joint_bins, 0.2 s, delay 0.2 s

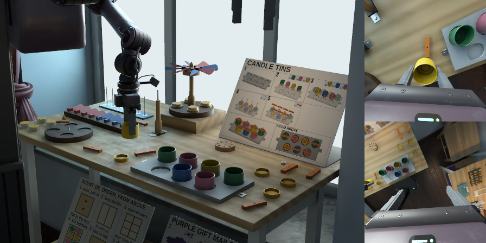R joints 0 138 -4 101 -74 46 106, 393 -473 494, 0 0 -100, 0 -100 0, 110. L joints 71 24 -110 108 -68 -25 -18, 316 60 96, 0 0 -100, -17 -99 0, 55. Torso joints 896. Base. Camera -346 -1497 665, 46 83 -31, 88 -48 0

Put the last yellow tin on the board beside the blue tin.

128 128 128 128 128 128 128 255 124 97 130 102 125 132 134 120 128 128 128 128
